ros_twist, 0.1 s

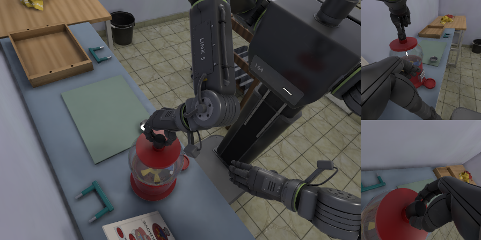R 529 -29 1062, 0 0 -100, 49 -87 0, 26, tips 11 19 104, 20 57 105, 5 57 105, -8 36 47, -18 35 43. L 364 163 1041, -43 -38 -82, -65 76 -1, 81, tips 13 10 103, 18 -89 104, 3 -90 105, -11 -90 102, -24 -88 86. Base. Camera 704 176 1528, -45 -39 -80, -80 59 16

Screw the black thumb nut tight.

right_twist: {linear: {x: 0.000, y: 0.000, z: 0.000}, angular: {x: 0.00, y: 0.00, z: 0.25}}
right_gripper: {position: 0.012}
right_thumb: {thumb_x: -0.030, thumb_y: -0.105, thumb_z: 0.030}
right_index: {index_x: 0.000, index_y: 0.040, index_z: 0.010}
right_middle: {middle_x: 0.001, middle_y: 0.036, middle_z: 0.014}
right_ring: {ring_x: 0.000, ring_y: 0.000, ring_z: 0.000}
right_little: {little_x: 0.000, little_y: 0.000, little_z: 0.000}
left_twist: {linear: {x: 0.000, y: 0.000, z: 0.000}, angular: {x: 0.00, y: 0.00, z: 0.00}}
left_gripper: {position: 0.081}
left_thumb: {thumb_x: 0.000, thumb_y: 0.000, thumb_z: 0.000}
left_index: {index_x: 0.000, index_y: 0.000, index_z: 0.000}
left_middle: {middle_x: 0.000, middle_y: 0.000, middle_z: 0.000}
left_ring: {ring_x: 0.000, ring_y: 0.000, ring_z: 0.000}
left_little: {little_x: 0.000, little_y: 0.000, little_z: 0.000}
cmd_vel: {linear: {x: 0.000, y: 0.000}, angular: {z: 0.00}}
